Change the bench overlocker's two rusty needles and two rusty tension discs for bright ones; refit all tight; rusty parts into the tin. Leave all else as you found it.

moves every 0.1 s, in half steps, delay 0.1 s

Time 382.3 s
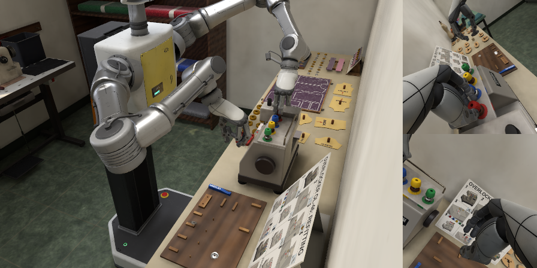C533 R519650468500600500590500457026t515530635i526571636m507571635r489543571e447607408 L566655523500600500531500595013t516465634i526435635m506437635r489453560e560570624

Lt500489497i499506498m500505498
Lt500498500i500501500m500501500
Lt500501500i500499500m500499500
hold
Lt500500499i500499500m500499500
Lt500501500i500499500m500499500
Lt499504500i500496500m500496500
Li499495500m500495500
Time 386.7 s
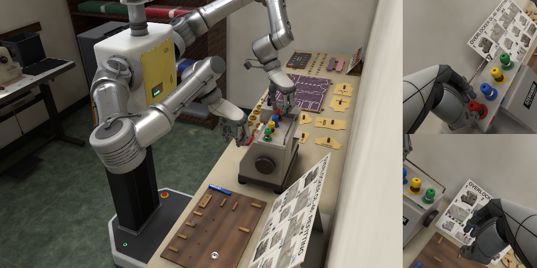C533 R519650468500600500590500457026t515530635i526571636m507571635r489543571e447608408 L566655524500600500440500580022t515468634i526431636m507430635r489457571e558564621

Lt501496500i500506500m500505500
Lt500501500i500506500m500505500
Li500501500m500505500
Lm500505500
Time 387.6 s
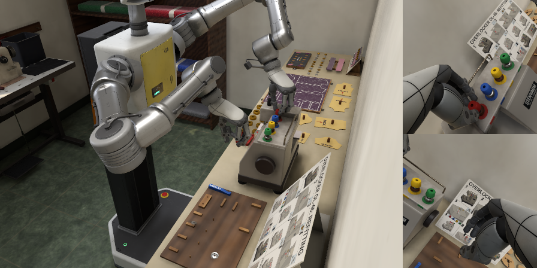C533 R519650468500600500590500457026t515530635i526571636m507571635r489543571e447608408 L566655523500600500440500580014t516466634i526435636m507436635r489457569e558564621

L497498503500490500500t501487497r500500497
L497498503500450500500t501486497m500505498r500500497e506500463
L496498501500412500500t501486496m500506498r500500497
L498498501500394500500t501484495i498512496m500507497r500499497
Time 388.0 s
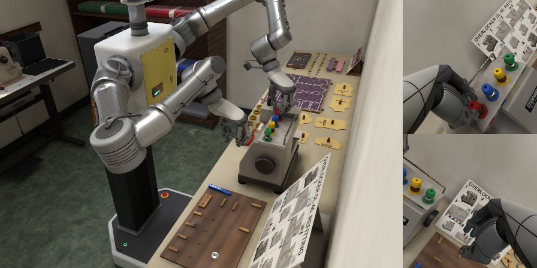C533 R519649468500600500590500457026t515530635i526571636m507571635r489543571e447607408 L566655524499600500423500563014t516466634i526435636m507436635r489457565e559563614

L498498501502390499500t501482494m500508497r500499497e498492385
L498498501502388499500t501481494i497513496
L498498501501388498500t501481494r500499498
L498498501501390498500t501480494e492516401
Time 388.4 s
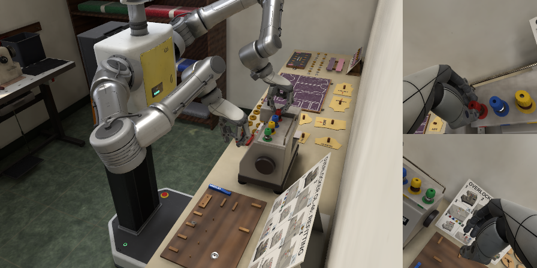C533 R519650468500600500590500457026t515530635i526571636m507571635r489543571e447607408 L566655524499600499401499487014t516466634i526436636m507437635r489456562e558563593

L498498501502390499500t501480493r500499499
L498498501502390501500t501480493i498512495r500498499
L500498500502390501500t501480493
L501498502502390499500t500481493e501534456
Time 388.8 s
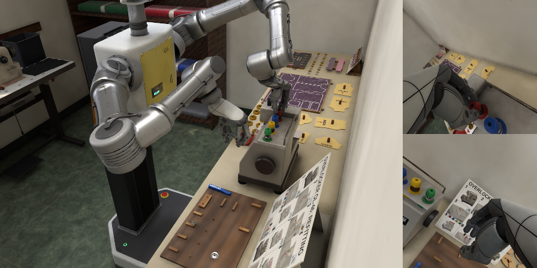C533 R519650468500600500590500457026t515530635i526571636m507571635r489543571e447607408 L565655524500600500442499419014t516466634i526436636m507437635r489454560e558569578

L499498502500390500500t500481494e494516464
L501498502500390500500t500480494e498516478
L501498502500390500500t500481494
L501498502498390501500t500481494
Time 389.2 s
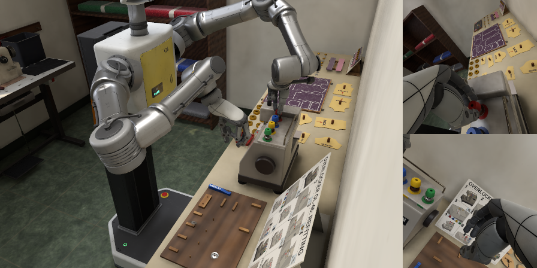C533 R519650468500600500590500457026t515530635i526571636m507571635r489543571e447607408 L565655523500600500519500402013t516466634i526436636m507437635r489453560e558573574

L501498502498390501500t500481494
L501498504500390500500t500481494
L501498504500388500500t500481494
L501498504498388501500t500481494
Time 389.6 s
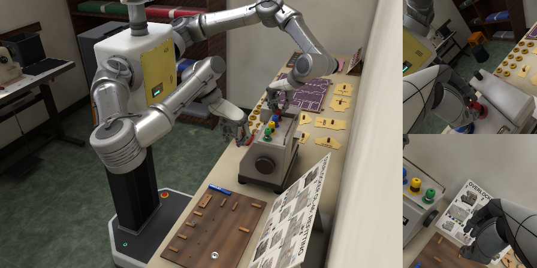C533 R519650468500600500590500457026t515530635i526571636m507571635r489543571e447607408 L565655523500600501585500447013t516466634i526436636m507437635r489453560e563579585

L501498504498390501500t500481494m499507497
L501498504498390501500t500481494
L499498504498388501500t500481494
L499498504496388501500t500481494e494482599
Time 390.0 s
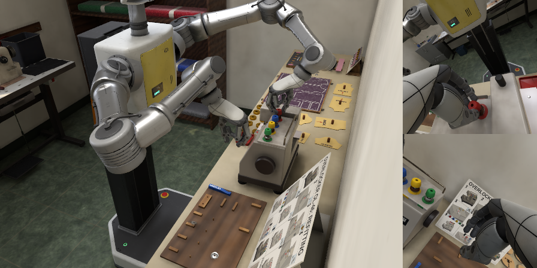C533 R519650468500600500590500457026t515530635i526571636m507571635r489543571e447607408 L566655523501600501597499526013t516466634i526436636m507437635r489453560e565578605

L499498504496390501500t500480493
L499498504498390501500t500480493
L499498504498400501500t499480493m500506497
L497498505498440499500t499481493
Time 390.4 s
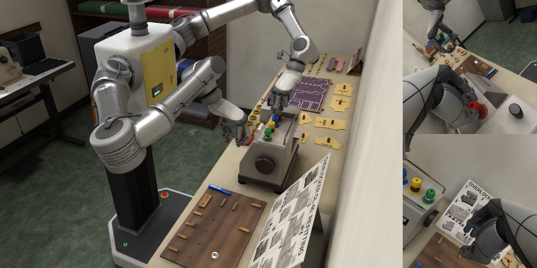C533 R519650468500600500590500457026t515530635i526571636m507571635r489543571e447607408 L566655523500600501548499588013t516466634i526436636m506437635r489453560e561570621

L497498503498478499500t499481493
Lt499481494
Lt499481494
Lt499486496i498509497m500505498
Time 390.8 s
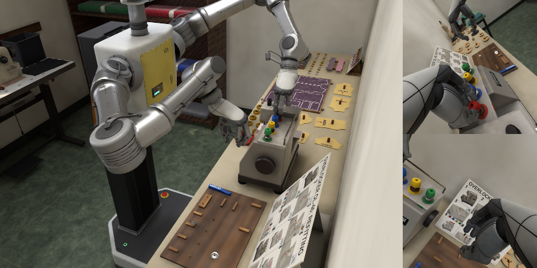C533 R519650468500600500590500457026t515530635i526571636m507571635r489543571e447607408 L566655523500600500532500595013t516466634i526436636m507437635r489453560e560568623

Lt500496499i500503499m500501499
Lt500501500i500499500m500499500
hold
Lt500501500i500499500m500499500
Li500499500
Lt500503500i500497500m500497500
Lt499505500i499494500m500493500r500502504
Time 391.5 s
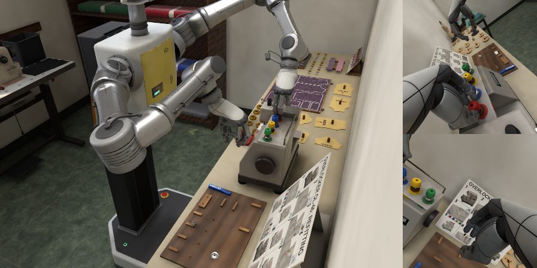C533 R519650468500600500590500457026t515530635i526571636m507571635r489543571e447607408 L566654523500600500532500595019t515468634i526433636m507434635r489453560e560568623

Lt499504500i499495500m500493500r500501505
Lt500501500m500496500r500501506
L499498502500510500500t500499500i500500499r500501506
L499494502500550500500m500501500r500501505
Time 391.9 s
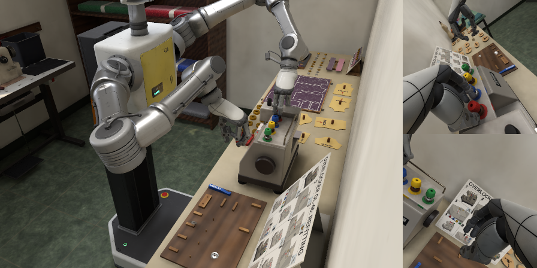C533 R519650468500600500590500457026t515530635i526571636m507571635r489543571e447607408 L565654524500600500534500594027t515471634i525428636m507428635r489455567e560568623

L500490500500590500500t500499500r500502504e526546449
L502490499500606500500
L499490498500610500500
L496492499502610499500r500500501
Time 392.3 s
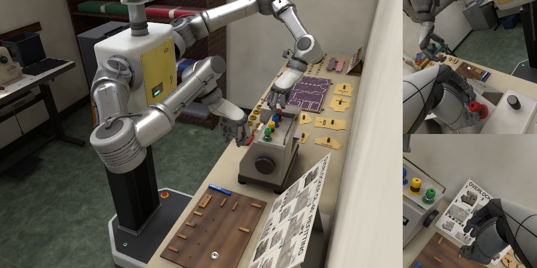C533 R519650468500600500590500457026t515530635i526571636m507571635r489543571e447608408 L566653524500600499588500547026t515471634i526429635m507428635r489457571e565577610

L496494499502610499500
L498496501502610499500e495512389
L498498501502610499500
L498498501502610499500
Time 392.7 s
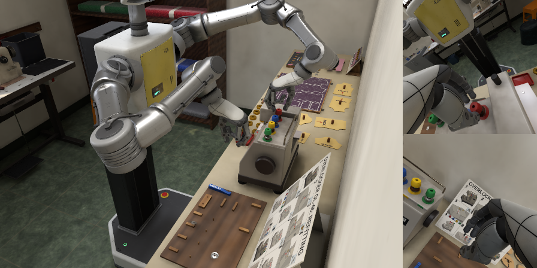C533 R519650468500600500590500457026t515530635i526571636m507571635r489543571e447608408 L566652523500600499595500468026t515471634i526429635m507428635r489456571e564579590

L498498501501610498500
L497498503503610497500e475478432
L497496503503608497500
L499496502501610498500
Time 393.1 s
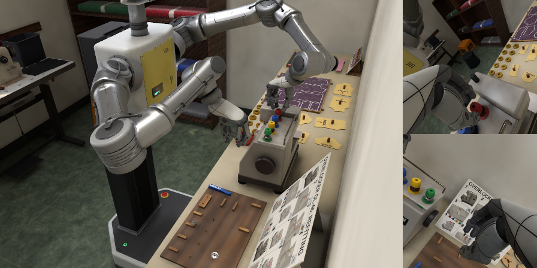C533 R519650468500600500590500457026t515530635i526571636m507571635r489543571e447607408 L565652523500600499542499409026t515471634i526429635m507428635r489456571e560575577

L499498502501610498500
L499498502501610498500e481460493
L499498504501610498500
L499496504500610500500
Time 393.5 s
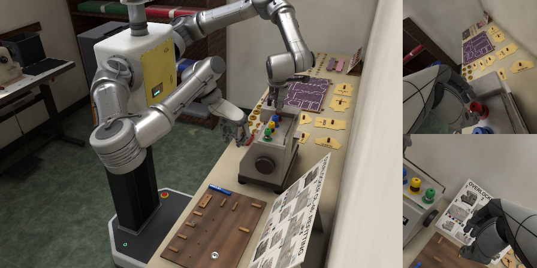C533 R519650468500600500590500457026t515530635i526571636m507571635r489543571e447607408 L566653523500600500462500408026t515471634i526429635m507428635r489456571e556567577

L501496502500610500500e494462539
L501496502499610498500
L499496502499608498500
L499498502500608500500
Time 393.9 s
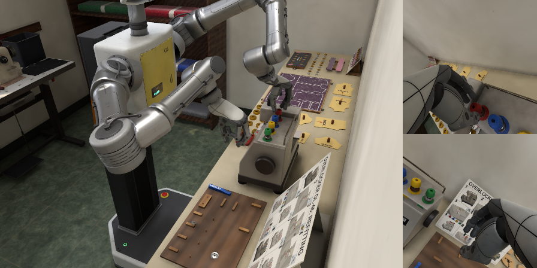C533 R519650468500600500590500457026t515530635i526571636m507571635r489543571e447607408 L566652523500600500406500466026t515471634i526429635m507429635r489456571e556559588

L499500502498608501500e509494595
L499502504498608501500
L497506505498608501500
L497508505498608501500e508528604
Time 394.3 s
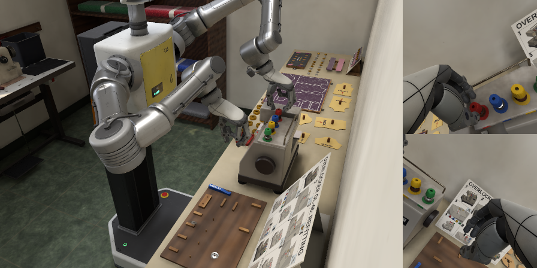C533 R519650468500600500590500457026t515530635i526571636m507571635r489543571e447607408 L565653523500600501411499545026t515471634i526429635m507429635r489456571e558560609

L499508504498598501500e499518581
L501502502496558501500e498508544
hold
L500498500499502502500
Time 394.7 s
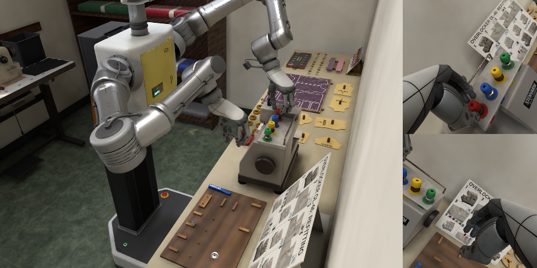C533 R519649468500600500590500457026t515530635i526571636m507571635r489543571e447607408 L566654524501600500440500580026t515471634i526429635m507429635r489456571e558562620

L498500501
hold
hold
Li500499500
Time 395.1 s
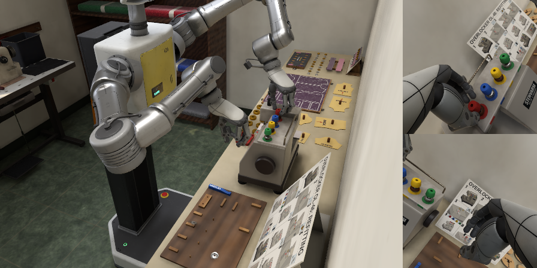C533 R519650468500600500590500457026t515530635i526571636m507571635r489543571e447607408 L566654524500600500441500580026t515471634i526429635m507429635r489456571e558562620

Lt501496500i500503500m500503500
Lt501495500m500505500
Li500504500
Lt500501500i500504500m500505500
Lt500501500i500504500m500505500
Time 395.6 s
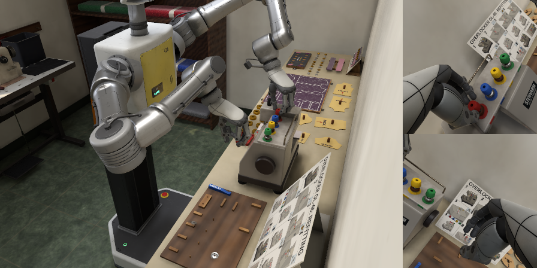C533 R519650468500600500590500457026t515530635i526571636m507571635r489543571e447607408 L566654524500600500440500580019t516467634i526432635m507433635r489456571e558562620

Li500504500m500500501
Li500504500m500499500
Lt500498500i499500500m500502499
Lt501490498i499503499m500506498r500500499
Lt501485496i499506498m499509497r500500497
Lt501488496i499506498m499507497
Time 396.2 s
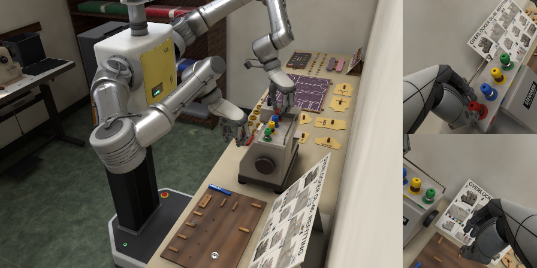C533 R519650468500600500590500457026t515530635i526571636m507571635r489543571e447607408 L566654523500600500440500580016t516467634i525435635m507435636r489456571e558562620

Lt501487496i499506498m499507497r500500497
L499500502500472500500t501487496i499506498m500507497r500500497e505504482
L499498502500428500500t501486496r500500497
L498498501500400500500t501486496i499507498m500508497r500500497
